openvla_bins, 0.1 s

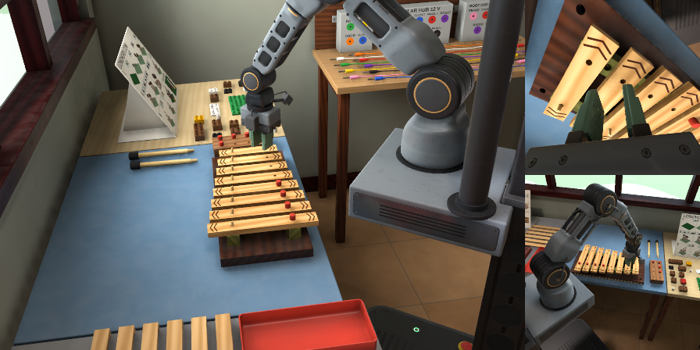R -1 -90 1487, 5 86 52, 81 27 -53, 26. Base. Camera 805, -5 -86 -52

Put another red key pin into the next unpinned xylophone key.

123 120 143 128 128 128 71 128 128 128
